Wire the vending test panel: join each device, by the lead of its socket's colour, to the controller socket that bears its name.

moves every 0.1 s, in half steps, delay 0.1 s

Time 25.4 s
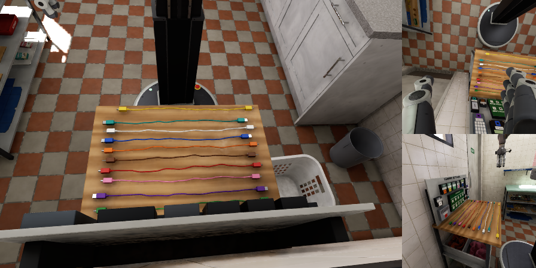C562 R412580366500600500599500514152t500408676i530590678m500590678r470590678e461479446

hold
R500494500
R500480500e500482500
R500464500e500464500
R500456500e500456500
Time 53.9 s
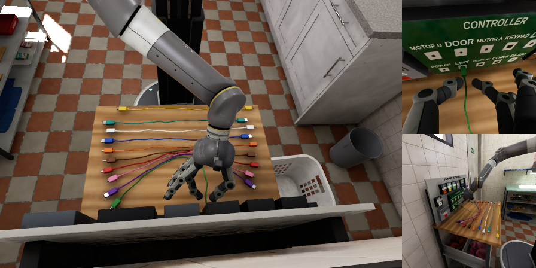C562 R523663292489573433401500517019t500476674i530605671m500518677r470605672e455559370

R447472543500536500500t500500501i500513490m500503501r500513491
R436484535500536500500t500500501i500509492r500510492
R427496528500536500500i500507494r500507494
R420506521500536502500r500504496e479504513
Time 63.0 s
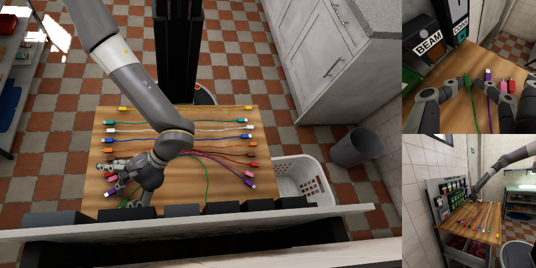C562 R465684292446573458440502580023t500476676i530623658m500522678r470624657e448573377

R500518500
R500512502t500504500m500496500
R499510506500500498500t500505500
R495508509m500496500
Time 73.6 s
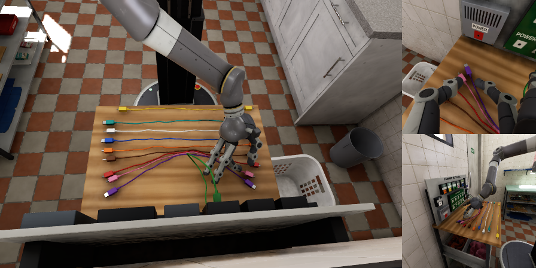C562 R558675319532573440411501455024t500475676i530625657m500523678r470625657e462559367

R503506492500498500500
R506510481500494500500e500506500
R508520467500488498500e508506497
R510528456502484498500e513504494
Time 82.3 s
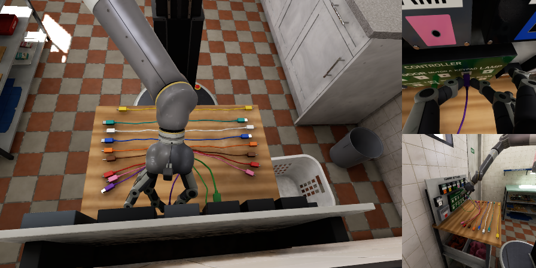C562 R498653281498573432400503506012t500477675i530594676m500512678r470595676e450532376

R499502496t500497500m500502500
Rt500497500i500502499m500503500r500502499
hold
R500502502t500499500i500507497m500504500r500507497
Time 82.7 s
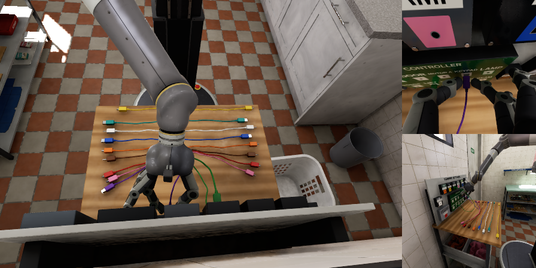C562 R498653280498573432400503506018t500473675i530595675m500515678r470595675e450532376

R501508508501498504500t500501500i500517491m500506500r500514493
R500512512501498506500t500503501i500518490r500521488
R501510508i500520487r500519487
R500504502500500502500i500514490m500502501r500514490
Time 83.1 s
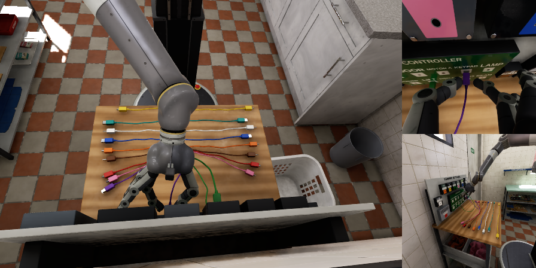C562 R498655282496573432400500506023t500474675i530611667m500520678r470612667e451533376

hold
Rt500499500i500506495m500497500r500506495
Rt500499500m500495500
Rm500494500
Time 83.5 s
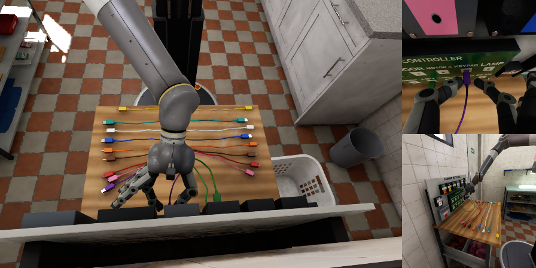C562 R498655282496573432400500506022t500475676i530623658m500520678r470623658e451533375

Rm500495500
Rm500495500
Rm500494500
Rm500495500
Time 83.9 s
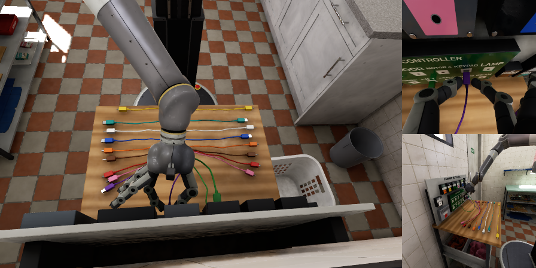C562 R498655282496573432400500506016t500474676i530625657m500514678r470625657e451533375

Rm500494500
Rt500506498i500499501m500491496r500499501
Rt500520492i500494505m500472484r500494505
Rt500533484i500493506m500456469r500493506
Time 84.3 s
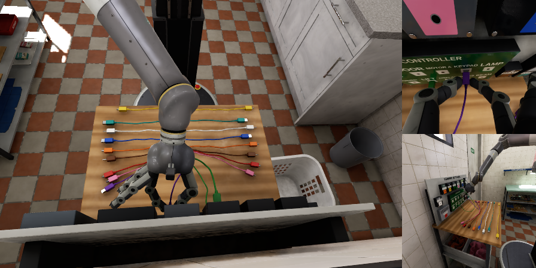C562 R498655282496573432400500506012t500474676i530624657m500510678r470624657e451533375

Rt500536481i500493506m500453464r500493506
R500498500i500492506r500492506
R501498492t500534483i500492506r500492506
R500498484i500492506m500452464r500492506
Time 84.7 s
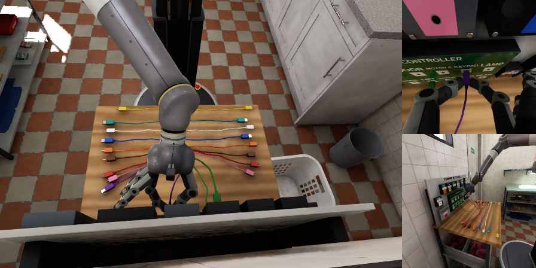C562 R498655282496573432400500506008t500477674i530617664m500509677r470617664e451533375

R499498478i500492505r500492505
R499496474i500492505r500492505
R498496472r500493504
R498496470i500493504r500493504
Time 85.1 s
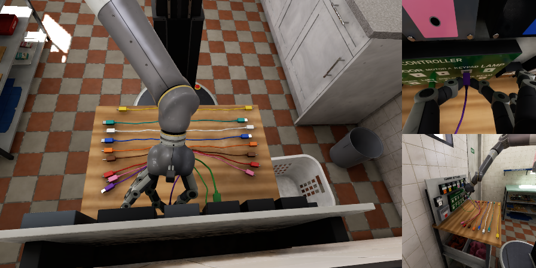C562 R498655281496574433400500505008t500478674i530606671m500509677r470606671e452533375

hold
Rr500495502
hold
Ri500498501r500497501
R498496470r500496502
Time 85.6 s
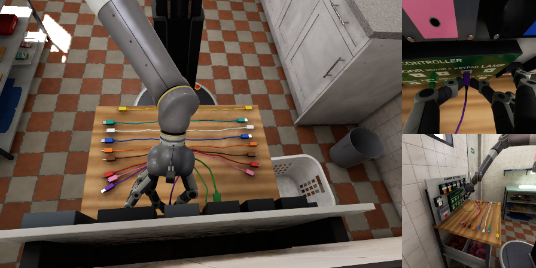C562 R498655281496574433400500505008t500478674i530600674m500509677r470598675e453532375

R499496464e503508496
R499498464
hold
R500496466
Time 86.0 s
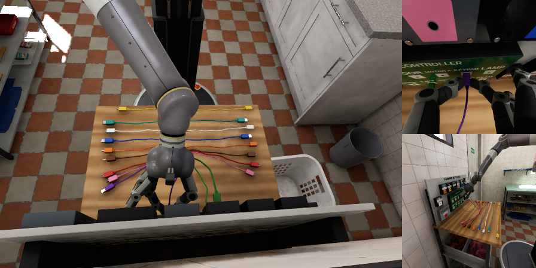C562 R498655280496574433400500505008t500478674i530599675m500510677r470595677e453533374

hold
hold
R499498480t500517493m500472485
R501500492t500499500m500499500
R501500496t500499500m500501500
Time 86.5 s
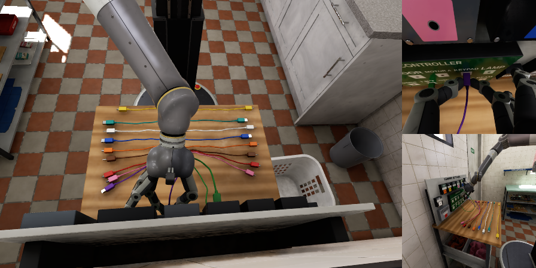C562 R498655280496574433400500505008t500478673i530599675m500510677r470594677e452533374

R500500498m500499500
R499496506t500499500m500500499
R500488516500502500500t500497500m500501499
R499478524500508500500t500497500
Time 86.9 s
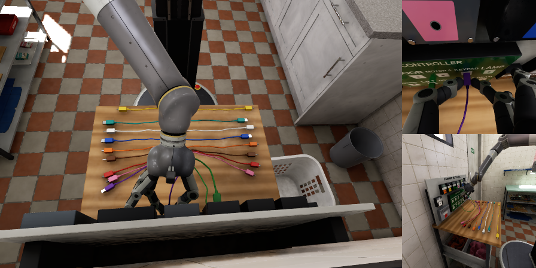C562 R498655281496573432400499506014t500476674i530599675m500513678r470594677e452533375

R498470529500514500500
R494468531500522500500i500507496m500505500r500509496e505474505
R488468532500530500500t500500501i500515491m500508501r500517491e508476503
R478470533500534500500t500501502i500520487r500517490
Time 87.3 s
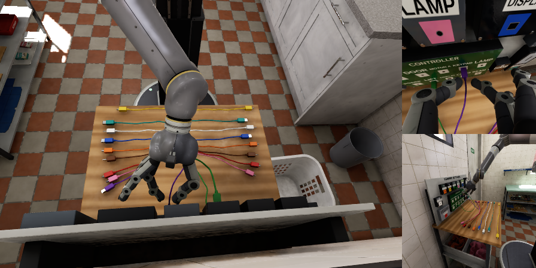C562 R497649287489573433401500516017t500474674i530599675m500515677r470596676e452528377

R472476534500536500500t500502502m500505501r500515490
R464484533500538500500i500512491r500513490
R460494533500538500500i500507494r500512491
R454508532500538500500i500505495r500509493e507500495
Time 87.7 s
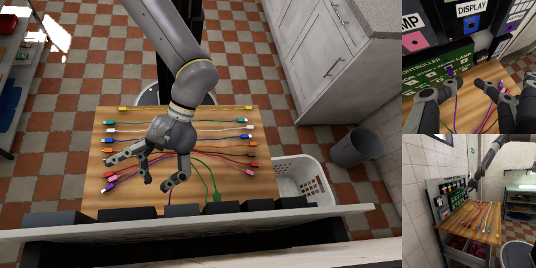C562 R489644295470573439411501545023t500475676i530621660m500522678r470618663e454522377

R450522531500538502500i500503497e503514492
R447540529500538502500i500505496
R449554527500536500500i500505496
R453566524500536500500
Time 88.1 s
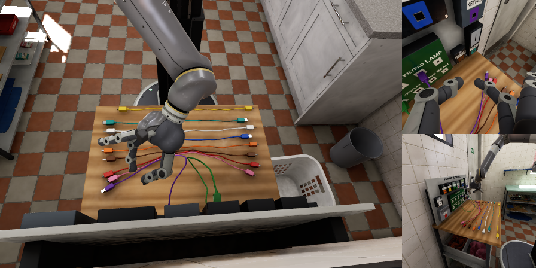C562 R478650302454573450427501569023t500475676i530623659m500522678r470625657e455525375

R454572520500538500500e511562476
R459572513500538502500e513570476
R463570509500536502500
R472558504500532500500
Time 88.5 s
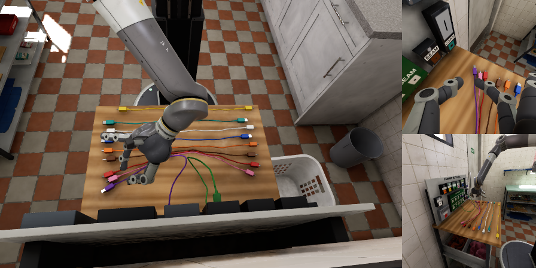C562 R468666307441573465450501586023t500476676i530624658m500522678r470625657e458538370

R482544500500526500500
R488526498500518500500
R494514499500512500500
hold
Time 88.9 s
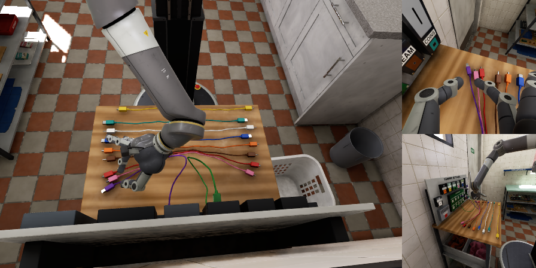C562 R464674307436573476466501594023t500476676i530624658m500522678r470625657e462548367

R500502500
hold
hold
R494502497t500504500i500501499m500495500
R483506494502500502500t500505500
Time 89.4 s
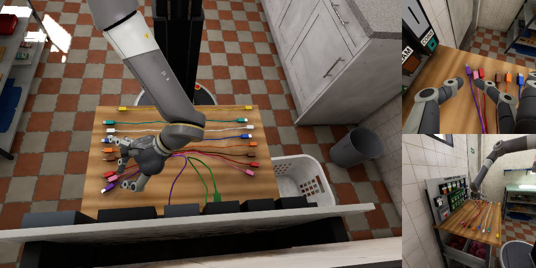C562 R463675307436573477467501594023t500476676i530624658m500522678r470625657e463549366

R470514488506500503500t500505500m500494500e492520503
R461520483509500505500t500505500m500494500
R460524485509498505500t500505500m500494500
R468524486507498505500t500505500m500494500
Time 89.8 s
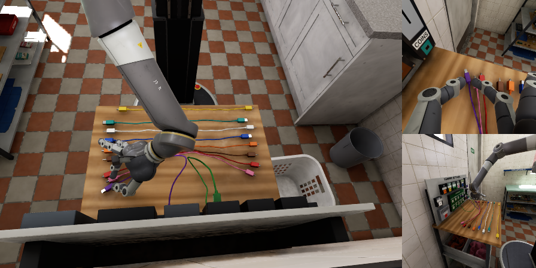C562 R456679304433572481467495594011t500481676i530623659m500515678r470625657e462553367

R481522492t500505500m500494500
R492522497t500505500m500494500
R498516498500500500500t500505500
R500512500t500505500e496518503
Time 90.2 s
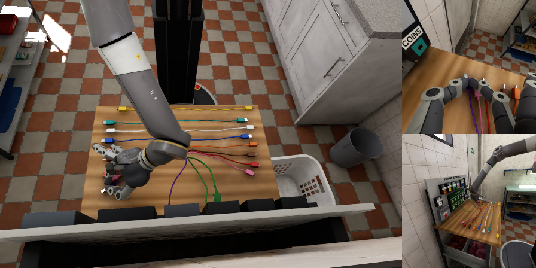C562 R452683302432571482467493594000t500486676i530623659m500509679r470625657e463558366

R497506496t500502499m500495498e496510503
R493504495t500508496i500499501m500485493r500497502e500504500
R487504490t500515493i500496504m500475487r500494505e496504503
R484504486t500518491i500492506m500470483r500491508e494512503
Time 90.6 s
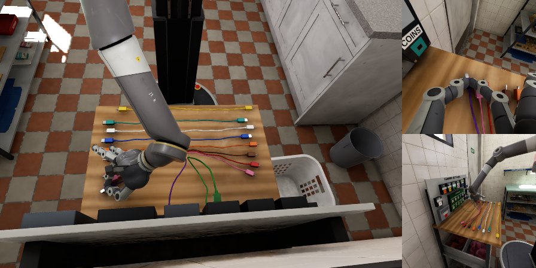C562 R451684301432571482467492594000t500489675i530622659m500507678r470622660e463560367

R482504484i500491507r500492506e496508503
R482504486i500492506r500494504e496506503
R486504488i500492505r500494504
R489502491i500492505r500492505
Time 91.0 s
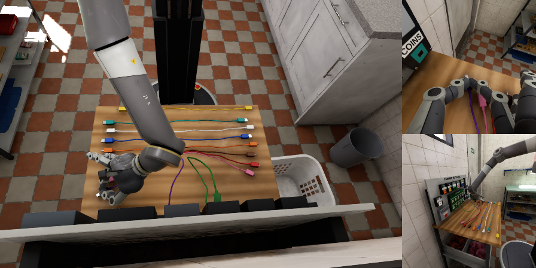C562 R448684298432571482467492594000t500490675i530612667m500507678r470612667e462561367

R494498497i500492505r500492505
R498490500i500493504m500471484r500494504
R507480507498498498500t500509495i500501499m500481489r500501499
R518474514494498497500t500496499i500513491m500500497r500512491
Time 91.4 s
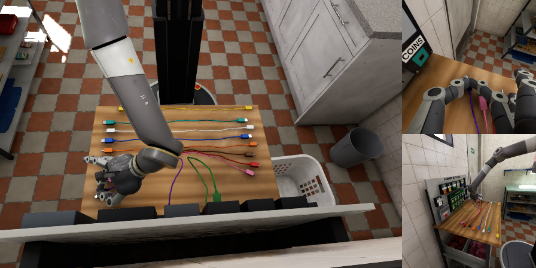C562 R447683297432571482467492594000t500490675i530604672m500507678r470606671e461561367

R525474519491500495500t500487501i500520486m500514500r500514490
R529478522491500493500t500487501m500516501r500515489
R527482519491498495500i500510492r500511492
R518488514496498497500i500505496e487484508
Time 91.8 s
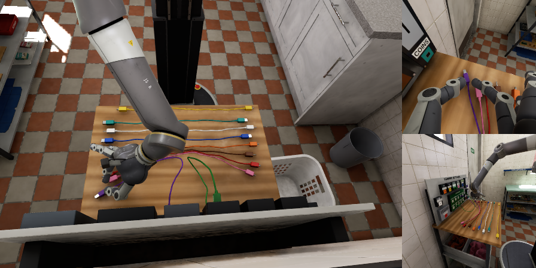C562 R452678301435573477466499594011t500481675i530620661m500516677r470619662e459552368

R509494509t500497500e491496505
Re500498500
R502500498500500500500
hold
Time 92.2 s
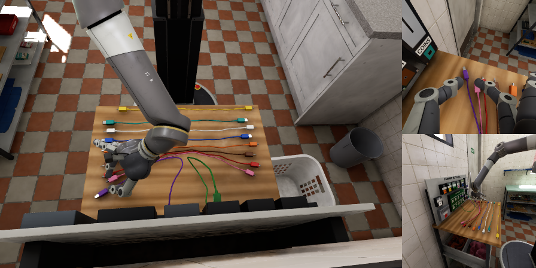C562 R455676303437573475465502594024t500476676i530624657m500523678r470624658e457550369

R498500500t500504500m500495499
R492502503504498497500m500494499
R485504506508496497500t500504500m500494500
R471508512513492494500t500504500m500496500
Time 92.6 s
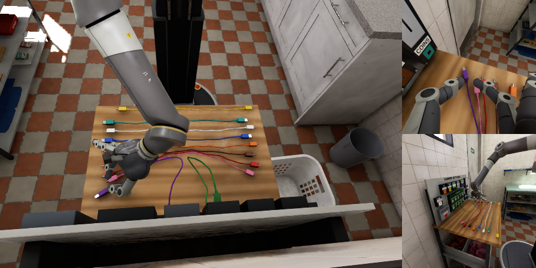C562 R454677303438574476464500593017t500478676i530624658m500519678r470624658e457550369

R462512515519488491500t500501500m500499500
R460514515521488489500t500505498i500499501m500492497r500499500
R465516513519490491500t500503500i500501499m500499500r500501499
R479522507513494494500t500505498i500499500m500492497r500500499e479520513
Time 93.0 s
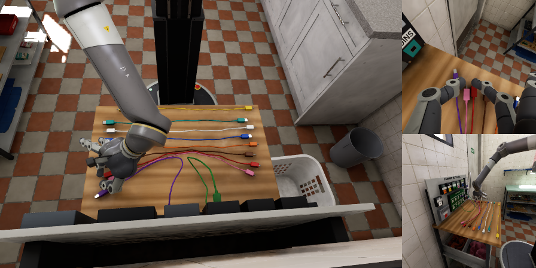C562 R446680307444581482456490589009t500481675i530624658m500513677r470622660e450549373

R492524503t500511496i500496503m500484493r500499501
R496518503502498500500t500501500i500501499m500499500r500503497
R502510500t500504499i500502498m500494498r500502498
R505504493t500496502i500509492m500509504r500505496
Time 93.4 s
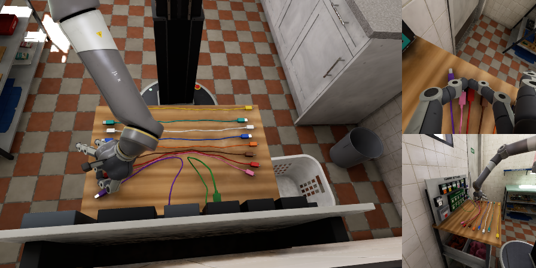C562 R444684307446583484454486588000t500486674i530618663m500508675r470620661e448553375

R510500487t500497502i500505496
R512496484
R512494486i500503497r500505496
R510494487
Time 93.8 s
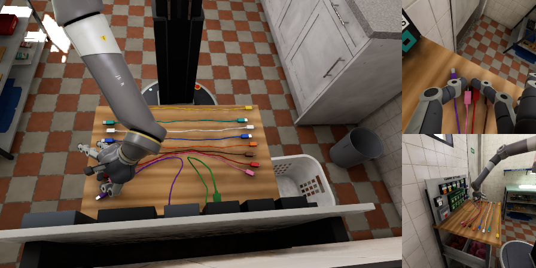C562 R446684305446583484454486588007t500483676i530623658m500514678r470622660e450554373

R510496487r500502498
R510500487497500496500
R512502484493500495500
R510502485491500495500
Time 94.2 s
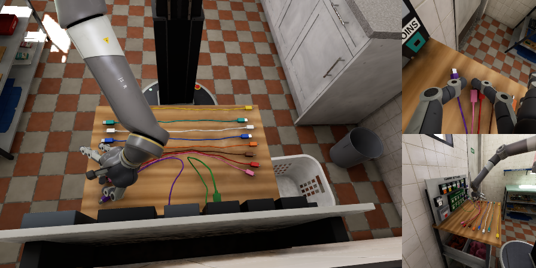C562 R448683301447583483454488588008t500483676i530625657m500515678r470624657e451554372

R512502486493500495500
R507496491496500497500
R504488497t500495500m500504500e491496505
R508482503494496503500t500492500m500508500e493486505
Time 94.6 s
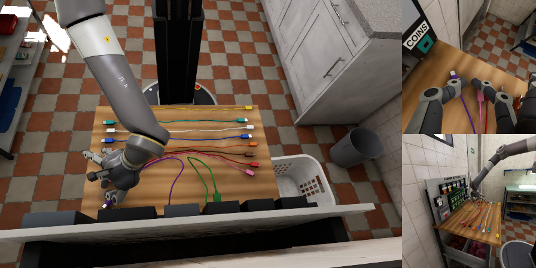C562 R450683299449584480454493588008t500483676i530625657m500515678r470624657e451554372

R517480506489494508500m500507500
R527480507485492510500
R531482508481490513500
R527486507483490512500
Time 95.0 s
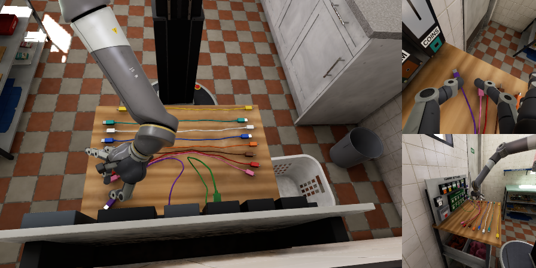C562 R455678300446579469449499586023t500476676i530625657m500522678r470624657e451550372

R521492505489492509500
R510494501
hold
hold
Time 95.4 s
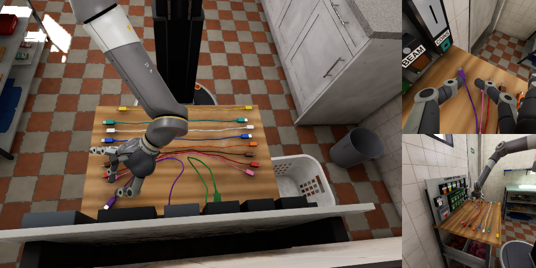C562 R459676300444573461445502584024t500475676i530625657m500522678r470624657e454549371

hold
R497506494500496500500
R494512487500492500500
R487518478500486500500
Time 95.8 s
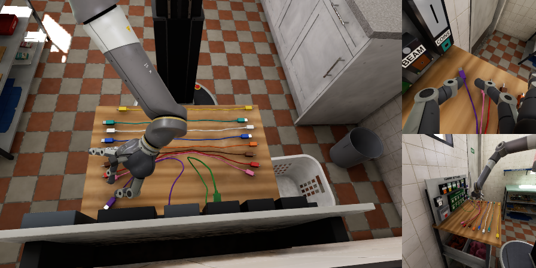C562 R458677299444573460444502582024t500475676i530625657m500522678r470624657e454549371

R484526472498484500500
R489530475498486498500e489528506
R494528483500490498500
R495526491500494500500
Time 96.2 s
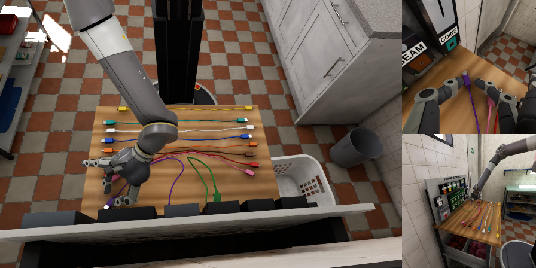C562 R455683294449573455435502576024t500475676i530625657m500522678r470625657e453554372

R499524496
R502522502
R502516502t500504500m500496500
R499510504t500505500m500495500
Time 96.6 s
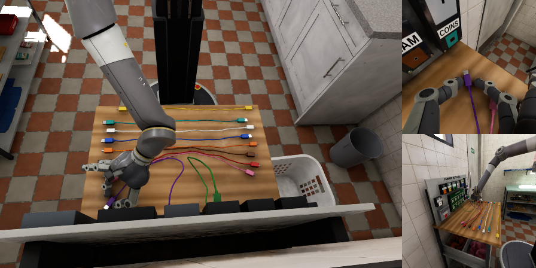C562 R455687293449573454434501575023t500476676i530625657m500522678r470627654e453558371

R497510506m500495500
Rt500505500m500495500
Rt500506500m500495500
Rm500495500
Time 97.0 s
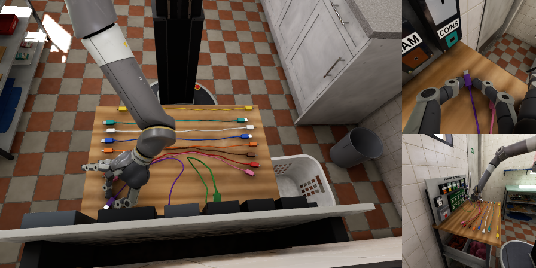C562 R455687293449573454434501575016t500478676i530625657m500517678r470627654e453558371

R497510504t500504498m500495498
Rt500511495i500494505m500484493r500493506
Rt500518492i500493506m500475487
Rt500520491i500493506m500473486r500493506
